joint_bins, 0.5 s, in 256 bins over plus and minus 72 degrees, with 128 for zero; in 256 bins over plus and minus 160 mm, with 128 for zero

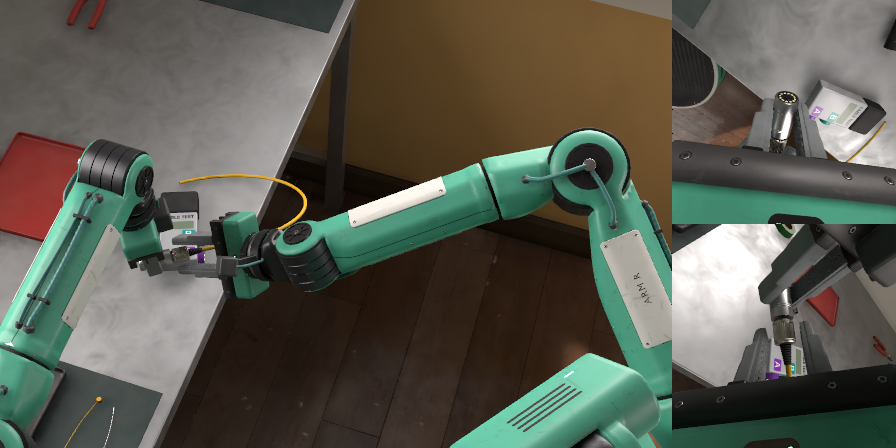R joints 114 0 -111 92 -134 30 24, 619 262 131, 56 69 -46, 66 -3 75, 32. L joints 105 51 -88 90 104 -99 -51, 623 310 136, 0 -10 -99, 100 -3 1, 22. Torso joints 480. Camera -179 367 1345, 53 -22 -82, -33 -94 4

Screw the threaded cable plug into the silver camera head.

117 130 134 134 91 145 130 22 128 128 128 128 128 128 128 0 127
